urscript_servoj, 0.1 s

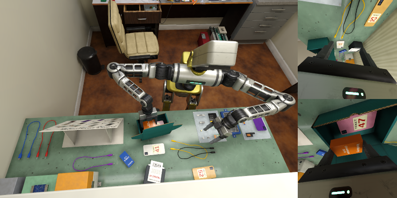R joints 122 85 -123 141 -102 68 37, 350 -263 120, 36 14 -92, -36 93 1, 83. L joints 104 60 -95 130 -93 55 -10, 404 102 193, 37 -50 -79, 93 19 32, 82. Torso joints 377. Base. Camera 650 -257 1056, -46 -3 -89, -11 99 3
servoj([2.1348, 1.4774, -2.1460, 2.4549, -1.7836, 1.1947, 0.6501]) # right
rq_move(62) # right
servoj([1.8111, 1.0453, -1.6556, 2.2772, -1.6239, 0.9543, -0.1738]) # left
rq_move(66) # left
set_torso([0.377])
set_base([0.000, 0.000, 0.0000])

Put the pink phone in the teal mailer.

servoj([2.1352, 1.4777, -2.1459, 2.4546, -1.7831, 1.1952, 0.6492]) # right
rq_move(68) # right
servoj([1.8112, 1.0450, -1.6568, 2.2830, -1.6362, 0.9535, -0.1618]) # left
set_base([0.000, 0.000, 0.0001])
